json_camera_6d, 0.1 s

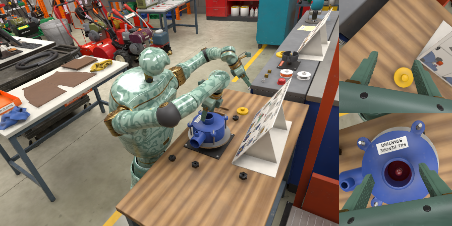R 185 4 1159, -12 70 70, 59 -52 62, 78. L 452 -182 1377, 64 66 39, -9 57 -81, 60. Base. Camera 1717, -13 -81 -57
{"right": {"position": [0.185, 0.004, 1.159], "rotation": [-0.798, -0.487, 0.354, 0.591, -0.516, 0.621], "gripper": 0.078}, "left": {"position": [0.452, -0.182, 1.377], "rotation": [0.759, -0.489, -0.430, -0.092, 0.573, -0.814], "gripper": 0.060}, "base": [0.000, 0.000, 0.000]}

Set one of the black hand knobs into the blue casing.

{"right": {"position": [0.172, -0.004, 1.128], "rotation": [-0.671, -0.526, 0.523, 0.742, -0.459, 0.490], "gripper": 0.074}, "left": {"position": [0.468, -0.201, 1.398], "rotation": [0.751, -0.534, -0.389, -0.021, 0.568, -0.823], "gripper": 0.060}, "base": [0.000, 0.000, 0.000]}
